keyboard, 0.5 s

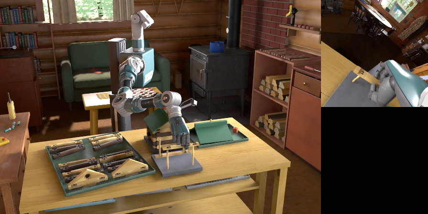R 89 696 1403, 3 100 0, 29 -1 -96, 8, tips 18 30 106, 18 63 107, 6 44 65, -10 42 58, -22 41 52. Base. Camera 810, -1 34 94, 100 2 0

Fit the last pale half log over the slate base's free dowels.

> f9 s1 q1 l1 x8
